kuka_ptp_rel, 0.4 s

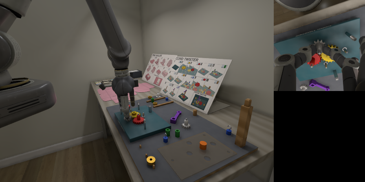R joints 28 27 -1 134 -2 20 -71, 396 -179 78, 2 0 -100, 82 57 2, 11, tips 0 -18 176, 30 99 175, 0 16 178, -30 95 176. Torso joints 805. Base. Camera -63 -547 374, 79 52 -32, 53 -85 -8

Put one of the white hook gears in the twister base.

PTP_REL {A1 0.10, A2 1.11, A3 0.11, A4 -0.14, A5 0.28, A6 -1.13, A7 0.28}
GRIP(0.0)
